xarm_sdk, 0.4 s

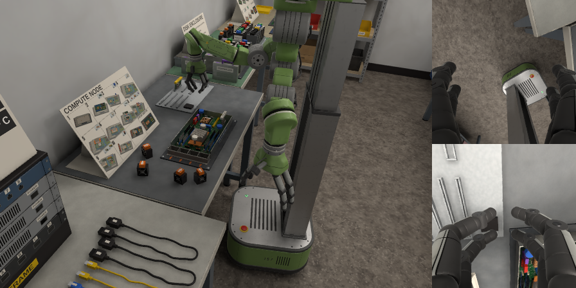R 452 -170 97, -8 2 -100, -97 21 8, 19, tips 18 -18 146, 18 18 146, -18 18 147, -18 -18 146. L 115 607 179, 0 0 -100, 81 -58 0, 126, tips 18 74 147, 18 -74 147, -18 -74 147, -18 74 147. Base. Camera 197 1362 863, 8 -81 -58, -99 -13 4
right.set_servo_cartesian([451.7, -170.5, 96.8, 175.2, 0.3, -102.3])
right.set_gripper_position(131)
right.move_thumb(18.1, -17.6, 146.1)
right.move_index(18.4, 17.9, 146.1)
right.move_middle(-18.4, 18.2, 146.5)
right.move_ring(-18.4, -18.3, 146.1)
left.set_servo_cartesian([114.6, 607.1, 179.3, 179.8, 0.0, 54.4])
left.set_gripper_position(850)
left.move_thumb(18.4, 74.0, 146.6)
left.move_index(18.4, -74.1, 146.5)
left.move_middle(-18.4, -74.1, 146.5)
left.move_ring(-18.4, 74.1, 146.5)
base.move(0.0, 0.0, 0.0)

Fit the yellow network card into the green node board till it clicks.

right.set_servo_cartesian([517.0, -247.2, 96.4, 175.1, 0.2, -102.8])
right.set_gripper_position(132)
right.move_thumb(18.1, -17.7, 146.1)
right.move_index(18.4, 17.1, 146.0)
right.move_middle(-18.4, 18.3, 146.5)
right.move_ring(-18.4, -18.4, 146.1)
left.set_servo_cartesian([115.0, 607.1, 179.2, 179.7, 0.0, 54.4])
